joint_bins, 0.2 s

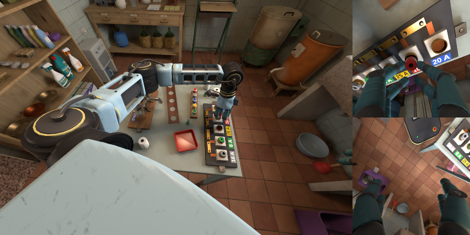R joints 112 77 -90 117 105 -107 -25, 388 -322 254, 0 0 -100, 38 93 0, 112, tips 19 -66 131, 19 66 131, -19 66 131, -19 -66 131. L joints 74 25 -80 84 -98 82 58, 508 36 66, -1 -21 -98, 100 1 -1, 19, tips 19 17 131, 19 -18 131, -19 -12 130, -19 14 130. Torso joints 711. Base. Head 35 57. Camera 111 39 548, 44 31 -84, 57 -82 0

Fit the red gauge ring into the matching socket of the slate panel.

128 128 128 128 128 128 128 255 128 128 128 128 128 128 128 128 128 128 128 128 127 128 128 128 128 127 127 8 128 128 128 128 128 128 128 128 128 128 128 128 128 128 128 128 128 128
